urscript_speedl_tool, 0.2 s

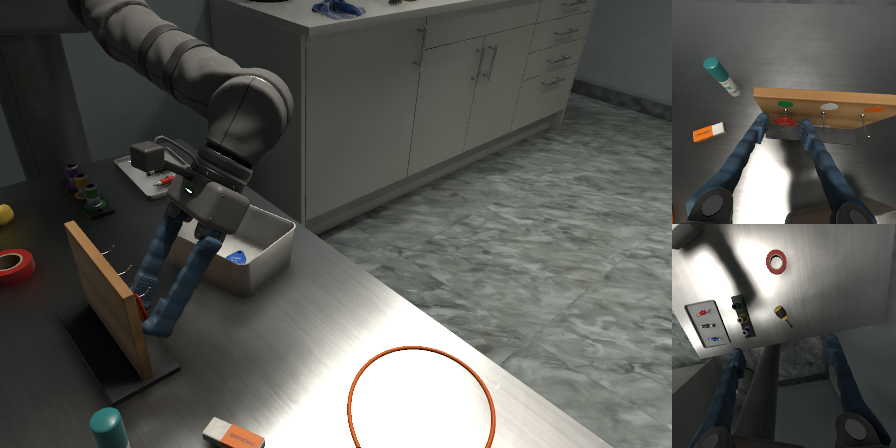R -547 219 708, 0 100 0, -78 0 -62, 124. L -194 409 429, -44 76 -48, -62 13 77, 48. Camera 483, 2 56 83, 100 -4 0

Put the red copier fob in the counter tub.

speedl(in_tool([0.000, 0.000, 0.000, 0.00, 0.00, 0.00]), a=5) # right
rq_move(0) # right
speedl(in_tool([0.002, -0.002, 0.000, 0.00, 0.00, 0.00]), a=5) # left
rq_move(208) # left
